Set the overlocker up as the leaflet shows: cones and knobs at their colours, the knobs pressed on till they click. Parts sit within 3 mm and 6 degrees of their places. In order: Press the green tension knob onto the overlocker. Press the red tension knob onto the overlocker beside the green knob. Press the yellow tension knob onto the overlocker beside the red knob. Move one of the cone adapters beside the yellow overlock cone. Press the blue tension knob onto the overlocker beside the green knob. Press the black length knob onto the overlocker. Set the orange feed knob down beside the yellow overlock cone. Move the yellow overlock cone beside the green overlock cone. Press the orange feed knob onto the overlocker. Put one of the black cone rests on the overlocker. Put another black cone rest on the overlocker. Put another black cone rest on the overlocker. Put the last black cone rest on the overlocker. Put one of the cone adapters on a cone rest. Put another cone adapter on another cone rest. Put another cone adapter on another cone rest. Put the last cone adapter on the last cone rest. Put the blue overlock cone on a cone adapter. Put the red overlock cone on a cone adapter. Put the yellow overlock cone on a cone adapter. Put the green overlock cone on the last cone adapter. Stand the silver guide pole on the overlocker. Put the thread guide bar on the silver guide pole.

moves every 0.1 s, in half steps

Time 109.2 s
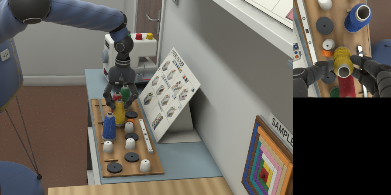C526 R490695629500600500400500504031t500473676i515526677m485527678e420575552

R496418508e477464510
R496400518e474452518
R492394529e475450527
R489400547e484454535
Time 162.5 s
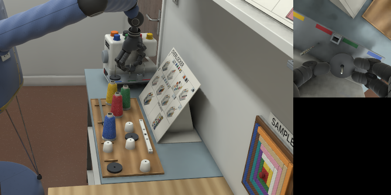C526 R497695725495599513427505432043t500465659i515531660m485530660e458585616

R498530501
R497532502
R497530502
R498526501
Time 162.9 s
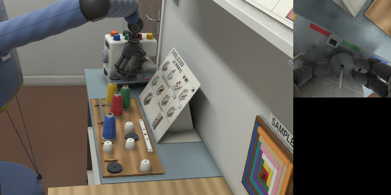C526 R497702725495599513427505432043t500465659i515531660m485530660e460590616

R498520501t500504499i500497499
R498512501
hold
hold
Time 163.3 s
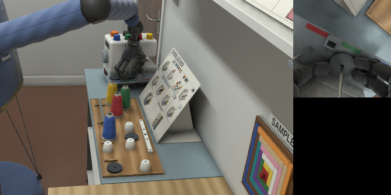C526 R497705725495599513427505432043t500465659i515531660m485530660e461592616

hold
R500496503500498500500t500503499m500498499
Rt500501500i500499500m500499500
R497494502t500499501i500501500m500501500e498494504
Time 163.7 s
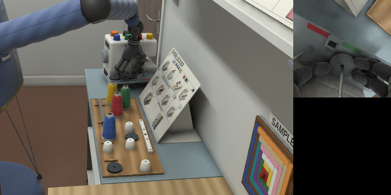C526 R497704725495599513427505432043t500465659i515531660m485530660e461592616

R497490502t500498504i500502500m500502500
R498488501t500497505i500505502m500505500
R498486501t500497505i500507507m500508507
R498480501t500498501i500506506
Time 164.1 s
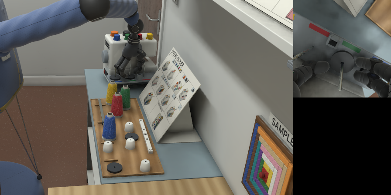C526 R497702725495599513427505432053t500461665i515537665m485537664e460590616

R497474502t500499500m500504505
R497466502
R498460501
R498452501
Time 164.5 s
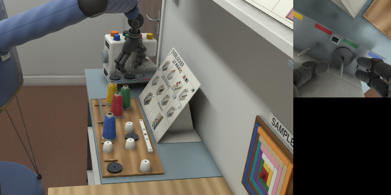C526 R497695725495599513427506432056t500461664i515539667m485539667e458586616

R500450497500502500500t500499501
R501456472499508498500
R501464440497514500500t500499501
R503474416497520500500e478488430
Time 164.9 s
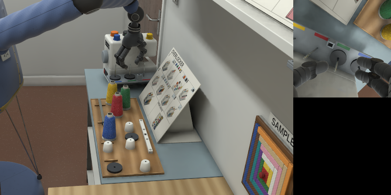C526 R497686716497599513422506437057t500460665i515539667m485539667e454582609

R506486404497524500500e478494420
R505492399497528500500e479502418
R504494398496528501500e477506419
R504498398496530501500e475506423
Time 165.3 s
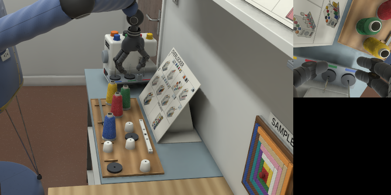C526 R498685694500599512411505455057t500460665i515539667m485539667e449581591

R504498398494530499500
R505498399494530499500e465490436
R505498399496532501500e455478443
R505496399496534501500e457486442
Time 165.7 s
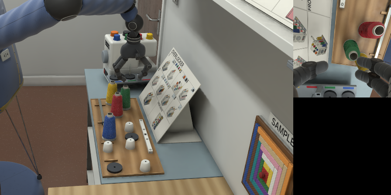C526 R500685671502600509403504477057t500460665i515539667m485539667e440579576

R504496398494532502500e465504436
R505498397494532502500e470510439
R506498398494534502500e469512441
R505498399496534501500e465508446
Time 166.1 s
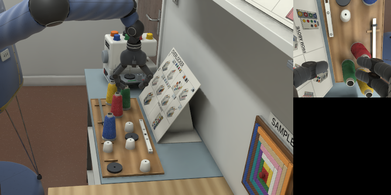C526 R501685649502600506400502502057t500460665i515539667m485539667e432580562

R505498399496532501500e457486458
R504502398494532502500e458486462
R505508399494532502500e467506458
R506520401496530501500e476524453
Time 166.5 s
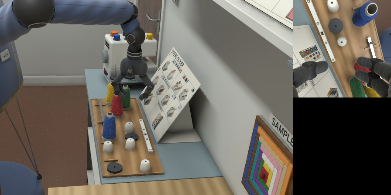C526 R502686629502600504403501523057t500460665i515539667m485539667e423579552

R506528404496530501500e479528453
R504544411496530501500e488536459
R503558424496528501500e494542464
R503572442497526502500e506548472
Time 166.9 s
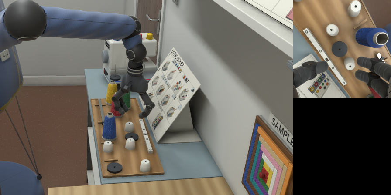C526 R503698608501600501411500546057t500460665i515539667m485539667e419586542

R501580459497524502500e514550479
R500570477497518500500e516542488
R497552492497512500500
R496526501
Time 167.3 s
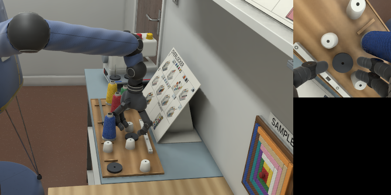C526 R503713603500600500417500556057t500460665i515539667m485539667e422594539

R498506501499502498500
hold
hold
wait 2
R498496504
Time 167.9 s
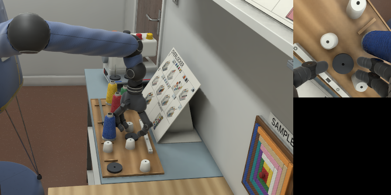C526 R504713603500600500418500557057t500460665i515539667m485539667e422595539

hold
hold
hold
R497512505500506500500
R495528507500512500500
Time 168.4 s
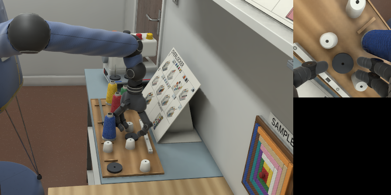C526 R504713603500600500418501557057t500460665i515539667m485539667e423595539

R497532505
R497526502
R497512502
R497502502
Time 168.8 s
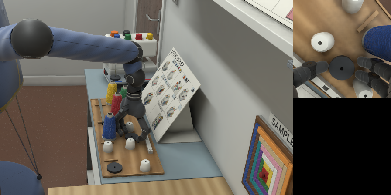C526 R503720604500600500421500561057t500460665i515539667m485539667e424599539

hold
hold
R498508501t500505494i500495493m500495493
R498516501t500505493
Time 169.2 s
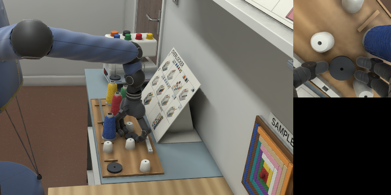C526 R503720604501600500421501561055t500461664i515538665m485537665e424599539

R497516502i500495495m500496495
R498510501i500497499m500498499
Rt500501504
Rt500509503i500493498m500492499
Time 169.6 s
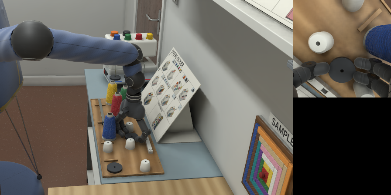C526 R503722604501600500421501561047t500464659i515532660m485534660e425600538

Rt500517499i500488496m500487496
R497502502t500515498
R495482504t500512496i500490497m500485495e497490502
R494458505501498502500t500510494i500492498m500488497e491478505
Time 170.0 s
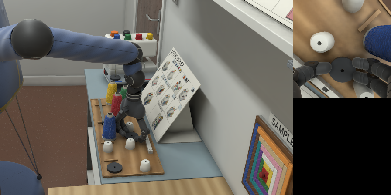C526 R503719604501600500421501561041t500467661i515528659m485533660e424599539

R499430511501492502500t500506495i500496499m500491498
R500414523501488502500t500502497i500499500m500495499
R502408542500486500500t500500499i500501501m500496499
R504412560500484500500e508452539
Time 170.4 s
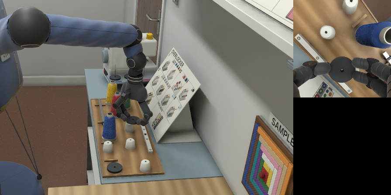C526 R504702610501600501415500553043t500465659i515528660m485533661e422591541

R506426579500482500500t500502499i500501500e520454551
R508440591500482500500t500503499i500502499m500499499e527462557
R508456598501482502500t500501500i500503500m500502500e534474560
R507464599503482500500t500499500e535480561
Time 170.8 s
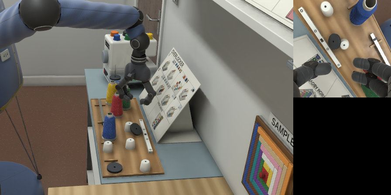C526 R506691630500600501409500541041t500468658i515531660m485531660e427581554

R502480564502488499500
R500492523i500501500
hold
R498498501500500500500i500501500m500501500
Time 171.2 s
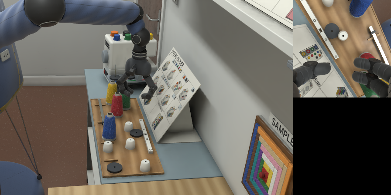C526 R506689635501600501407500538043t500466658i515532660m485531660e430579559

R498494501500496500500t500495505i500507507m500508507
R499488498500490500500t500493507
R498494491500482500500
R499504486500472500500
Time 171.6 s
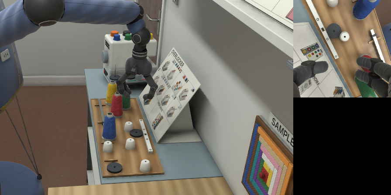C526 R506689634501600501404500528057t500460665i515539667m485539667e429579559

R500514484500466500500
R502514486499464498500
R500514487499464498500e499500498
R500514487500462500500
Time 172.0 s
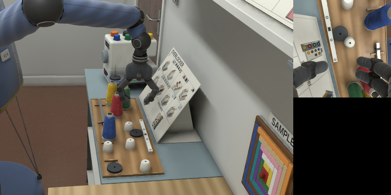C526 R507692630500600501400500501058t500459665i515539667m485539667e428579558

R500514487500462500500
R500514487500464500500
R500514487500464500500
R499512488499464498500
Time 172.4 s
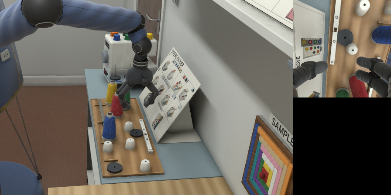C526 R507695627500600501403500477058t500459665i515539667m485539667e428580557

R500512490499464498500e500500500
R500512490500464500500
R500512490500464500500
R500514487500464500500e504516492
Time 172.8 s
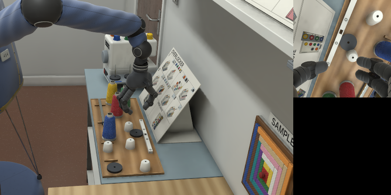C526 R507699624500600501415500448058t500459665i515539667m485539667e428579557

R500514487500464500500e506530482
R499514488500462500500e506528482
R500512490499462498500
R501512492499464498500
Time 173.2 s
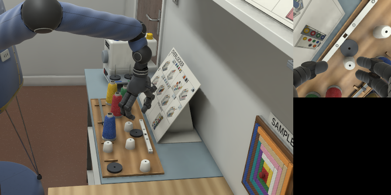C526 R508703621500600500432500426058t500459665i515539667m485539667e428583554

R501512492500464500500
R499514488500464500500e504518489
R499514488500464500500e505532481
R499514488500464500500e505530481
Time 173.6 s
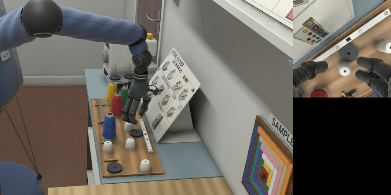C526 R508706619499600500455500411058t500459665i515539667m485539667e429586552

R501514489499464498500
R501514489499464498500
R499516488500464500500
R500516487500464500500e501520489
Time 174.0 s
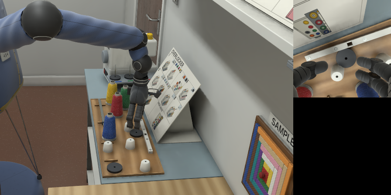C526 R508710616500600500481500402058t500459665i515539667m485540667e429588551

R500516487500468500500e504532482
R500512490500474500500e504532482
R501506494500484497500
hold
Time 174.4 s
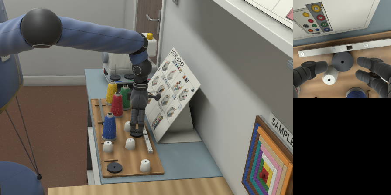C526 R509713614500600500497500400058t500459665i515539667m485539667e429593548

R498496501500500500500
R498496501
hold
R496510501
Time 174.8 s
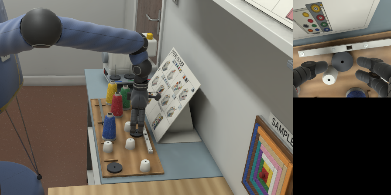C526 R509713613500600500497500400058t500459665i515539667m485539667e429593548

R496526501
R497532500
R498526501
R497514502
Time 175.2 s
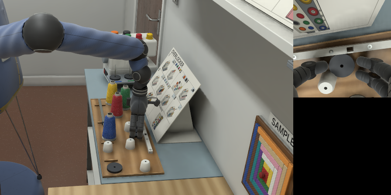C526 R509720613500600500497500400057t500459665i515539667m485540667e431596547

hold
hold
R498506501t500504496i500495493m500494493
R498512501t500506493
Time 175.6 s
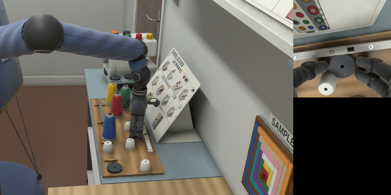C526 R509720614500600501497501400052t500461662i515536663m485536663e431597547

R498514501t500505495i500496495m500495495
Ri500498499m500498499
R497504500t500501503i500498499m500498499
Rt500508501i500492497m500493497
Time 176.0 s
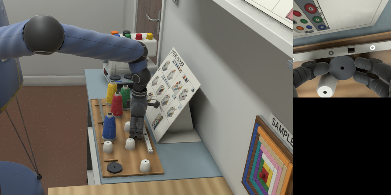C526 R509722614500600501497501400047t500464659i515533660m485533660e431598547

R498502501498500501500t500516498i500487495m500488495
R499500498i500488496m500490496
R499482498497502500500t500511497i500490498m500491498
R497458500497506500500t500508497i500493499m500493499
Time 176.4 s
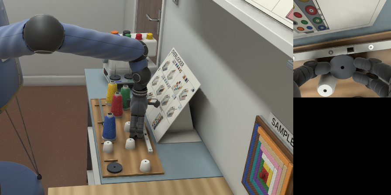C526 R509720613500600500496500400043t500466661i515532660m485531660e431597547

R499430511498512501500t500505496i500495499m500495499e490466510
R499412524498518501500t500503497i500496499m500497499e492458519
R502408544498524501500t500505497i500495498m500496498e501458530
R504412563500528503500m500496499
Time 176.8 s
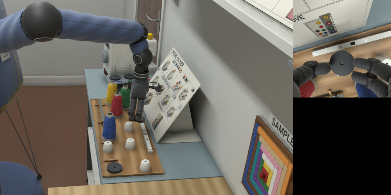C526 R509702620500600500481500402038t500468658i515529659m485529659e429588551

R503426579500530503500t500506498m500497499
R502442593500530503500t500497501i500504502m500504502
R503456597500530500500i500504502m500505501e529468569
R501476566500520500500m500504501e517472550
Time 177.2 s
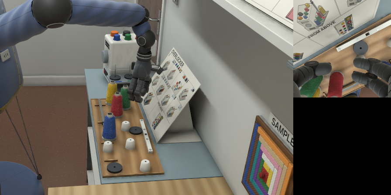C526 R510691636499600500462500408040t500468658i515531660m485530660e434581563

hold
R497498500
R497498500500500500500
R499496498500498500500t500495505i500508507m500507507
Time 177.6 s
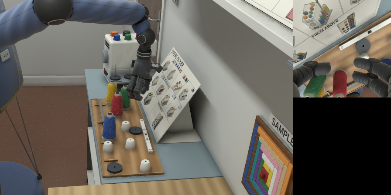C526 R510690639499600500459499409043t500466659i515532660m485532660e434579566

R498494491500494500500t500494506
R496510475499488498500i500506505
R495532461499480498500
R493550452500474500500
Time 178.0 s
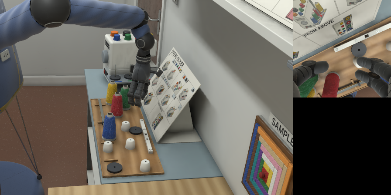C526 R509695633499600500470499405056t500461665i515539667m485539667e433581562

R493556449502470499500
R493560449502468499500
R493560452500468497500t500499500e494528469
R495552458499474498500
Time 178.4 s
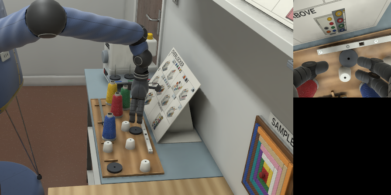C526 R508709622500600500493500400056t500460665i515539667m485539667e431587554

R495538468499480498500
R495524481500488500500
hold
hold
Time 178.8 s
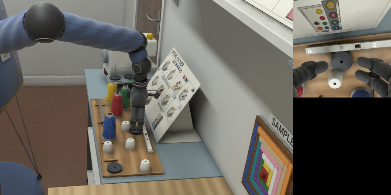C526 R508713618499600500500500400057t500460665i515539667m485539667e431589552

hold
R498496501
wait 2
R499498498
hold
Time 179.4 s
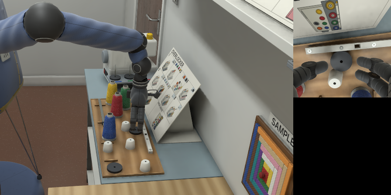C526 R508713618500600500500500400057t500460665i515539667m485539667e430589552

hold
hold
R497514502
R497530505e511534489
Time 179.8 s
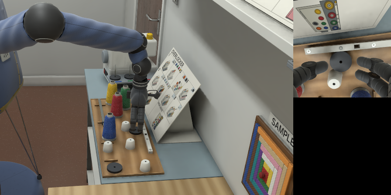C526 R508714618500600500500500400057t500460665i515539667m485539667e431590551

R497532505e515548483
R497522502e510540484
R498510501
hold
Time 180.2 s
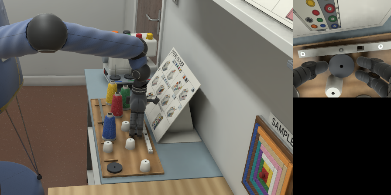C526 R508720618500600500500500400057t500460665i515539667m485539667e433597549

hold
R498506501t500504495i500495493m500495493
R498514501t500505494
R498514501i500495495m500496495
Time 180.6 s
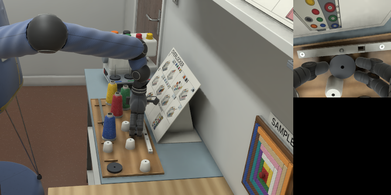C526 R508720618500600500500500400051t500462662i515536663m485535663e433598549

R497508500i500497498m500498498
R497506500t500501504i500498500m500498500
Rt500509502i500492498m500492498
Rt500517499i500487496m500487496
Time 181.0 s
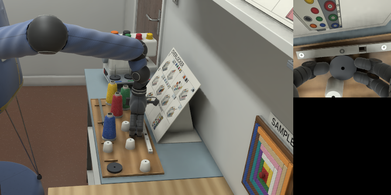C526 R508721618500600500500500400046t500464660i515532660m485533660e433598549

R499504498t500516498i500489496m500488496
R498502497t500512497
R498498497t500508495i500493498m500492498
R497492500t500505496i500495499m500495499
